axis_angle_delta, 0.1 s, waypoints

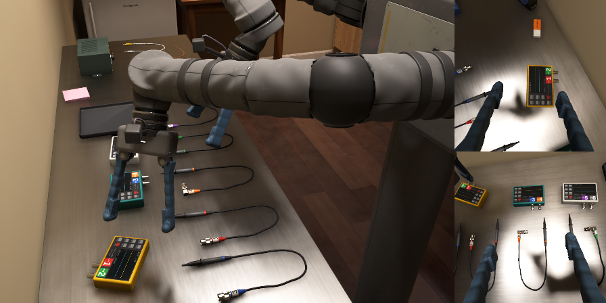R 467 -187 1005, 50 -2 -86, -5 -100 0, 124. L 662 -5 958, 31 39 -87, 77 -64 -1, 98. Camera 750 601 1490, -33 -77 -55, -92 40 -1

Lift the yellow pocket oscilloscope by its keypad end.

right position: -0.4 -0.5 0.1; rotation: -0.33 0.68 0.65 0.6
left position: 0.7 -2.8 -1.2; rotation: 0.18 -0.60 -0.78 0.8
